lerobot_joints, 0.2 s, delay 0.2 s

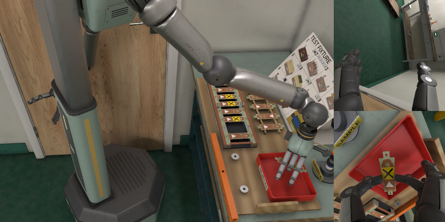R joints 31 25 33 42 50 -81 63, 427 -669 855, -14 -7 -99, -88 -44 15, 23, tips 0 -23 129, 23 78 145, 0 18 131, -23 84 143. L joints 5 -6 120 33 58 4 -150, -218 253 655, -87 -17 -47, -50 39 77, 126, tips 0 76 145, 23 -74 147, 0 -74 147, -23 -74 147. Torso joints 903. Base. Camera -353 -1021 1845, 39 58 -71, 85 -53 3
{"right_j1.pos": 31.2, "right_j2.pos": 24.8, "right_j3.pos": 32.8, "right_j4.pos": 41.9, "right_j5.pos": 50.2, "right_j6.pos": -80.9, "right_j7.pos": 63.4, "right_grip.pos": 18, "right_thumb_x.pos": 0.0, "right_thumb_y.pos": -22.8, "right_thumb_z.pos": 128.9, "right_index_x.pos": 23.0, "right_index_y.pos": 77.5, "right_index_z.pos": 144.7, "right_middle_x.pos": 0.0, "right_middle_y.pos": 18.2, "right_middle_z.pos": 130.6, "right_ring_x.pos": -23.0, "right_ring_y.pos": 84.3, "right_ring_z.pos": 142.9, "left_j1.pos": 5.3, "left_j2.pos": -5.5, "left_j3.pos": 120.3, "left_j4.pos": 32.6, "left_j5.pos": 58.3, "left_j6.pos": 4.2, "left_j7.pos": -150.2, "left_grip.pos": 100, "left_thumb_x.pos": 0.0, "left_thumb_y.pos": 75.7, "left_thumb_z.pos": 144.9, "left_index_x.pos": 23.0, "left_index_y.pos": -74.1, "left_index_z.pos": 146.5, "left_middle_x.pos": 0.0, "left_middle_y.pos": -74.1, "left_middle_z.pos": 146.5, "left_ring_x.pos": -23.0, "left_ring_y.pos": -74.1, "left_ring_z.pos": 146.5, "t1.pos": 903.3, "forward.pos": 0.0, "left.pos": 0.0, "turn_left.pos": 0.0}

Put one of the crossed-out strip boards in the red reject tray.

{"right_j1.pos": 33.9, "right_j2.pos": 24.8, "right_j3.pos": 36.8, "right_j4.pos": 33.9, "right_j5.pos": 44.0, "right_j6.pos": -73.2, "right_j7.pos": 67.7, "right_grip.pos": 7, "right_thumb_x.pos": 0.0, "right_thumb_y.pos": -16.8, "right_thumb_z.pos": 125.9, "right_index_x.pos": 23.0, "right_index_y.pos": 77.6, "right_index_z.pos": 144.6, "right_middle_x.pos": 0.0, "right_middle_y.pos": 11.2, "right_middle_z.pos": 128.6, "right_ring_x.pos": -23.0, "right_ring_y.pos": 89.0, "right_ring_z.pos": 139.7, "left_j1.pos": 5.4, "left_j2.pos": -5.6, "left_j3.pos": 120.3, "left_j4.pos": 32.7, "left_j5.pos": 58.3, "left_j6.pos": 4.2, "left_j7.pos": -150.2, "left_grip.pos": 100, "left_thumb_x.pos": 0.0, "left_thumb_y.pos": 75.7, "left_thumb_z.pos": 144.9, "left_index_x.pos": 23.0, "left_index_y.pos": -74.1, "left_index_z.pos": 146.5, "left_middle_x.pos": 0.0, "left_middle_y.pos": -74.1, "left_middle_z.pos": 146.5, "left_ring_x.pos": -23.0, "left_ring_y.pos": -74.1, "left_ring_z.pos": 146.5, "t1.pos": 903.3, "forward.pos": -0.1, "left.pos": 0.0, "turn_left.pos": 0.0}
